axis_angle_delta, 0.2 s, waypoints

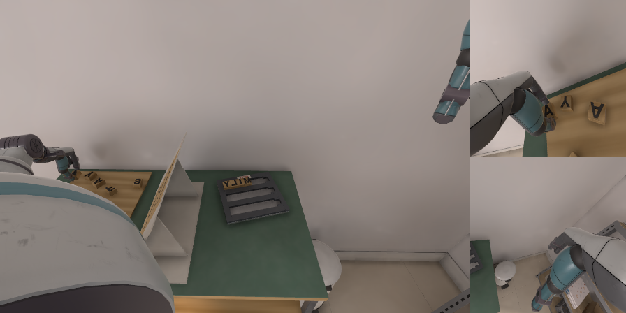R 597 77 1374, 0 0 -100, 100 0 0, 119, tips 21 -14 152, 30 130 154, 6 130 155. L 98 1048 877, 1 3 -100, -51 -86 -3, 18, tips 21 -30 153, 23 -84 154, 9 -54 86. Base. Camera 154 66 1492, 53 60 -60, 75 -66 0

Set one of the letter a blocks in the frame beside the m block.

right position: 0.0 -0.1 0.0; thumb: 0.0 0.0 0.0
left position: 1.9 -3.3 4.8; rotation: -0.82 -0.05 0.58 0.9; gripper: 0.3; thumb: 0.2 -2.0 -0.5; index: 0.3 1.9 -0.5; middle: 0.0 0.0 -0.4
base: 0.0 0.0 0.0
